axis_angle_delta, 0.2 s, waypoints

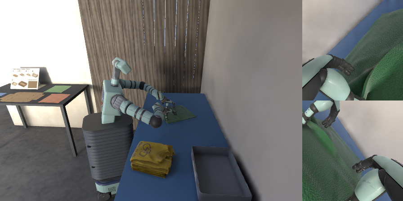R 549 -147 30, 31 2 -95, 94 17 31, 81, tips 14 -5 103, 18 88 105, 3 90 105. L 612 30 26, 16 2 -99, -99 -3 -16, 65, tips 12 0 105, 18 -79 105, 3 -78 105. Base. Camera 3 -1439 848, 24 87 -42, 96 -28 -2

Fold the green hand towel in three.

right position: 0.0 0.0 0.0; rotation: 0.39 -0.88 -0.27 0.1; thumb: 0.1 -0.1 -0.1; index: 0.0 0.2 0.0; middle: 0.0 -0.1 0.0
left position: 0.0 0.0 0.0; gripper: 6.7; thumb: 0.1 0.1 0.0; index: 0.0 0.0 0.0; middle: 0.0 0.0 0.0
base: 0.0 0.0 0.0
